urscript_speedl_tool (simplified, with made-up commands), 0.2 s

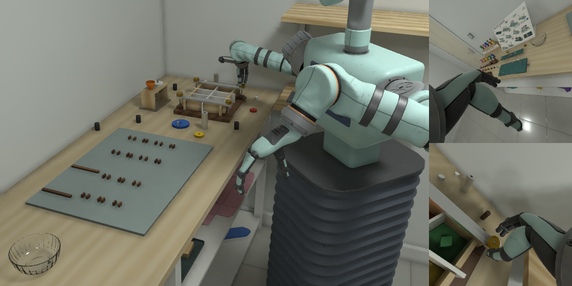R 134 732 1912, 0 100 0, 37 0 93, 38, tips 12 14 104, 20 65 105, 6 65 105. L 99 466 715, 0 100 0, 91 0 43, 81, tips 13 10 103, 18 -89 104, 3 -90 105. Base. Camera 828, 1 48 88, 100 -2 0

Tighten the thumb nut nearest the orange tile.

right: speedl(in_tool([0.006, -0.004, -0.064, 0.00, 0.00, -0.04]), a=5)
right: rq_move(132)
right: set_thumb([0.000, 0.000, 0.000])
right: set_index([0.000, 0.000, 0.000])
right: set_middle([0.000, 0.000, 0.000])
left: speedl(in_tool([0.000, 0.000, 0.000, 0.00, 0.00, 0.00]), a=5)
left: rq_move(0)
left: set_thumb([0.000, 0.000, 0.000])
left: set_index([0.000, 0.000, 0.000])
left: set_middle([0.000, 0.000, 0.000])
set_base([0.000, 0.000, 0.00])
